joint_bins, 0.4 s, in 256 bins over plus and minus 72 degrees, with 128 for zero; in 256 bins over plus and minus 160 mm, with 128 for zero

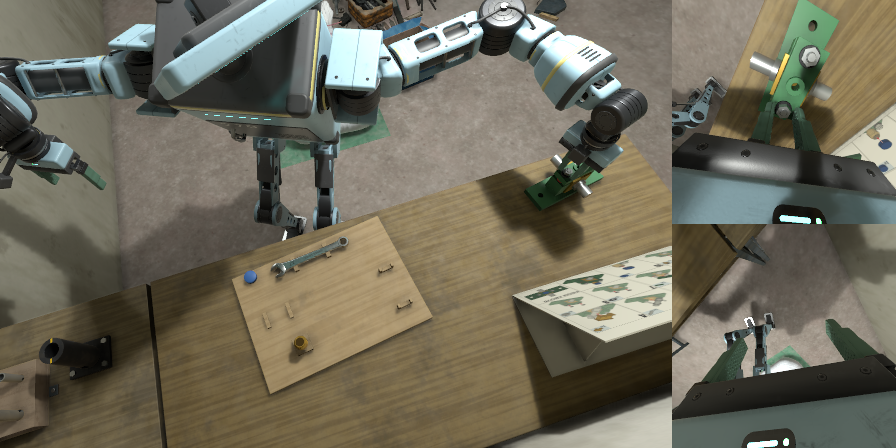R joints 139 77 -80 127 112 -110 54, 353 -356 247, 0 0 -100, 0 -100 0, 110. L joints 105 125 -84 82 99 -85 93, 110 774 110, 0 0 -100, 69 72 1, 26. Torso joints 384. Base. Camera 705 358 973, -40 -14 -91, -16 98 -8

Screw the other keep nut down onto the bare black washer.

128 128 128 128 128 128 128 255 125 128 128 128 129 130 204 61 129 128 128 128
